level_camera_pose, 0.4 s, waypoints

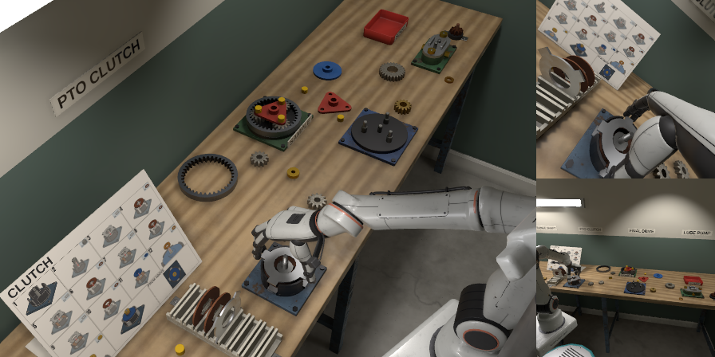R 38 1208 837, -1 100 0, -84 -1 54, 126, tips 21 -9 177, 34 138 178, 9 139 178, -15 60 80, -31 60 72. Base. Camera 1275, 0 73 68, 100 0 0
R509802459499600500416499554126t500500500i500500500m500500500r500500500l500500500 B500500500

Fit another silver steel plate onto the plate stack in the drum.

R510804459498600499415499553112t500512502i499494501m500493500l501499500 B500499500
